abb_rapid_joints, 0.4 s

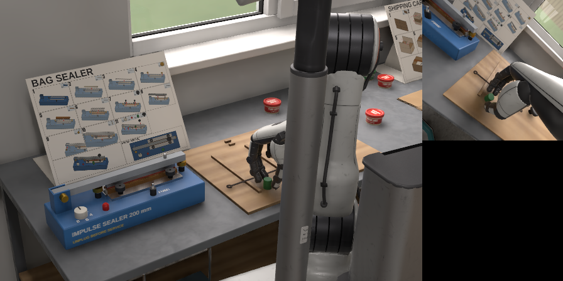R joints 31 -6 139 47 36 -101, 464 -116 38, 0 0 -100, 97 25 0, 29, tips 21 41 176, 34 91 178, 9 91 178, -14 57 94, -31 56 85. Torso joints 388. Base. Camera -729 631 887, 80 -39 -47, -43 -90 1
MoveAbsJ [31.3,-5.7,139.3,46.8,36.3,-100.7], vmax, fine, tool0;
g_MoveTo 28.8;
Set_thumb [21.1,41.2,176.4];
Set_index [34.1,91.1,178.2];
Set_middle [8.6,91.5,178.1];
Set_ring [-14.4,57.0,93.5];
Set_little [-30.6,55.7,84.5];
Set_torso [388.5];
Set_base [0.0,0.0,0.0];

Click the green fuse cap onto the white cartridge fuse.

MoveAbsJ [31.3,-5.7,139.4,46.9,36.2,-100.8], vmax, fine, tool0;
g_MoveTo 17.3;
Set_thumb [21.1,46.4,176.4];
Set_index [34.1,83.8,178.2];
Set_middle [8.6,84.5,178.2];
Set_ring [-14.6,57.1,93.8];
Set_little [-29.8,55.6,84.7];
Set_base [0.1,0.1,0.0];
